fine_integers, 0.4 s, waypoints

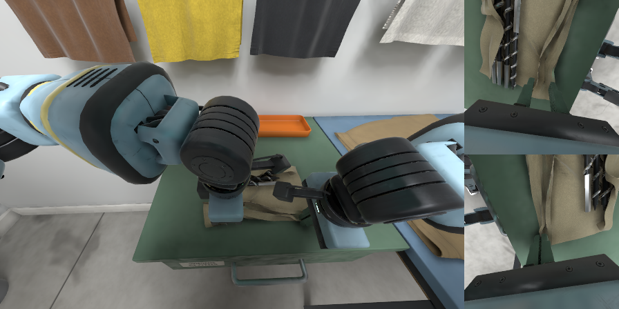R 378 -160 818, 21 0 -98, 98 3 21, 2. L 400 8 843, 16 0 -99, -99 -1 -16, 30. Base. Head 0 45. Camera 241 0 1154, 71 0 -71, 0 -100 0
37787,-16012,81836,20769,21329,2187,194,40037,810,84349,-21486,21266,-1821,3003,0,0,0,-17,7854

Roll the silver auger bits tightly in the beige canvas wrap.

37785,-16005,81837,20774,21334,2168,23,40861,3053,87130,-21952,21627,-1020,3003,0,1,0,-32,7828
